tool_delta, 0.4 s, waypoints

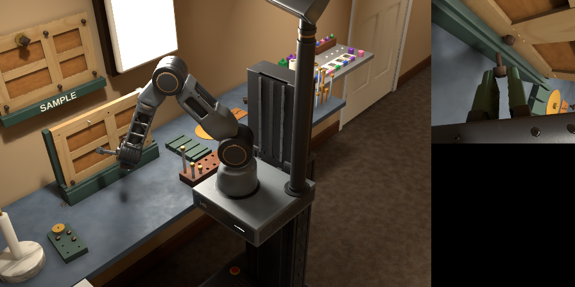R -393 1022 1438, -30 64 71, 3 -73 68, 14. Base. Camera 1964, -3 56 83, 100 5 0

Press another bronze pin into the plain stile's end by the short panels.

R438536538509496551486 B500500500
